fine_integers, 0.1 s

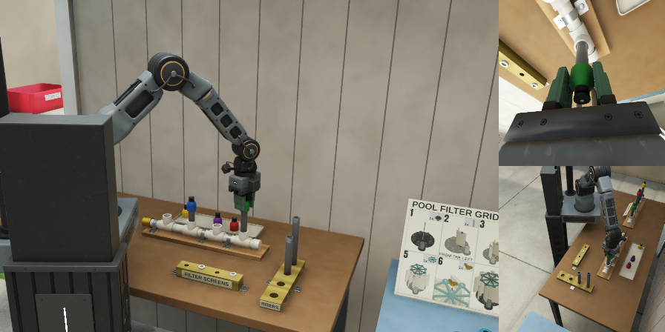R 233 -430 167, 0 0 -100, 73 -68 0, 31. Base. Camera -1204 -367 774, 95 -5 -31, -4 -100 3
23300,-42962,16702,-28779,-12571,48,3103,0,0,0

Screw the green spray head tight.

23297,-43156,16695,-31022,-5523,-36,2677,-4,0,-4
